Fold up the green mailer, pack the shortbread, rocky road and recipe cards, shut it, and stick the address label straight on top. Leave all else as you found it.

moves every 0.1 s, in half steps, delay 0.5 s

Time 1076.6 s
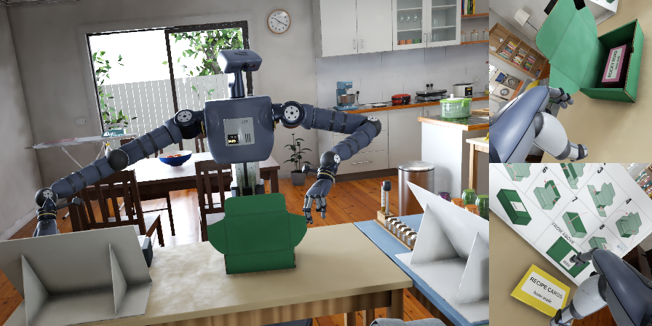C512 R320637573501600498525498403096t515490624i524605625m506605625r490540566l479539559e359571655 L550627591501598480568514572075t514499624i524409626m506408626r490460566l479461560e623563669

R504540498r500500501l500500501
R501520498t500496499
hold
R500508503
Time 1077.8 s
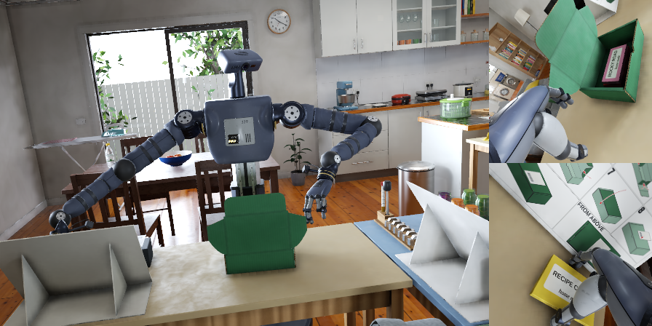C512 R325659574495600497524498403093t515492624i523598625m506601625r490540566l478539560e365581653 L550627590501598480568514572075t514499624i524409626m506408626r490460566l479461560e623563669

Ri500494500m500495500
Rt501508501i500493501m500495501
Rt501508501i500493501m500495501
Rt501508501m500495500
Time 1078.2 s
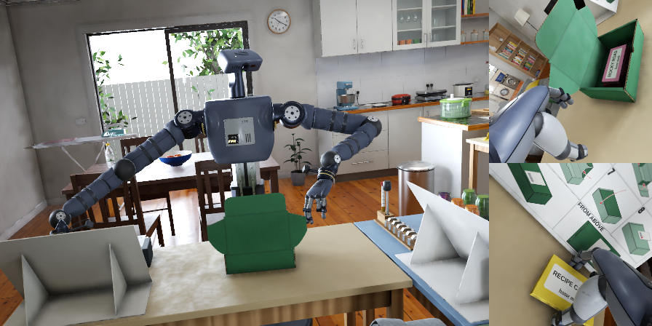C512 R325659574495600497524498403086t514494624i523593625m506597625r490540566l478539560e365581653 L550627590501598480568514572075t514499624i524409626m506408626r490460566l479461560e623563669

Rm500495500
Rt501503501i500501500m500499500
Rt501509501i500497500m500498500r500500499l501500499
Rt501516501i500494500m500495499r500500497l501500497
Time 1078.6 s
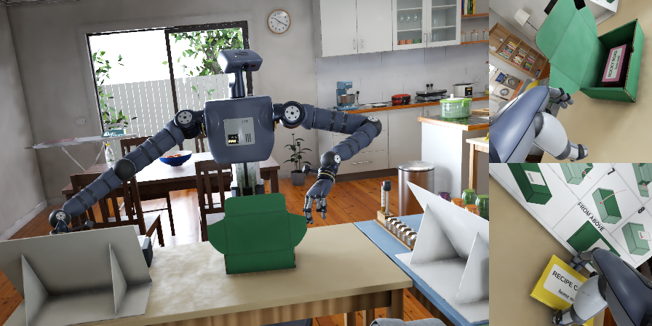C512 R325659574495600497524498403077t514497624i523589626m506589626r490540566l478539560e365581653 L550627590501598480568514572075t514499624i524409626m506408626r490460566l479461560e623563669

Rt501522501i500491500m500492499
Rr500500497l501500497
R500510500500498500500i499491500m500491499r500500497l501500497
hold
Rr500500497l500500498
Rr500500497l500500498
R500508500
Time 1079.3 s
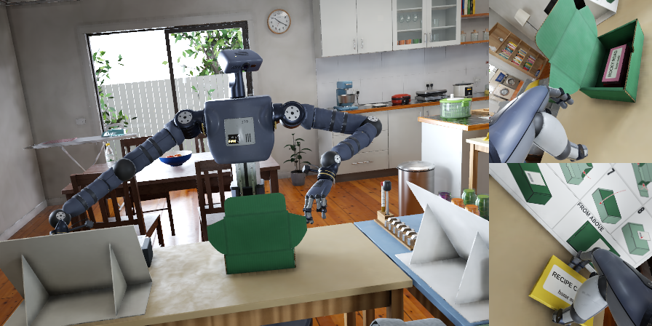C512 R325659574495600497524498403074t514499624i524588625m506588625r490540563l479539557e365581653 L550627590501598480568514572075t514499624i524409626m506408626r490460566l479461560e623563669

R500496503r500501498l500501498
R503478505
R507458508
R511452512i500491500r499501499l500501499
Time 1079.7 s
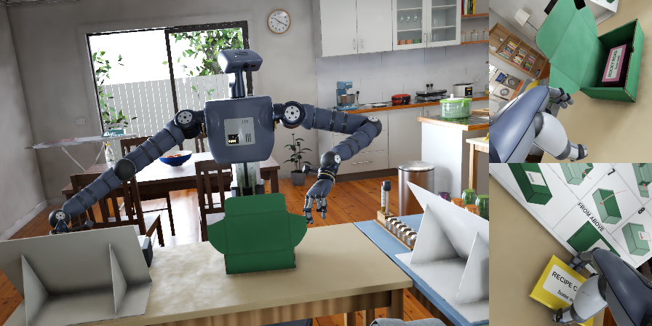C512 R325659574495600497524498403073t515499624i523587625m506587625r490540561l479539554e365581653 L550627590501598480568514572075t514499624i524409626m506408626r490460566l479461560e623563669

R509468508
R504488501
Rr500501499l500501499
hold
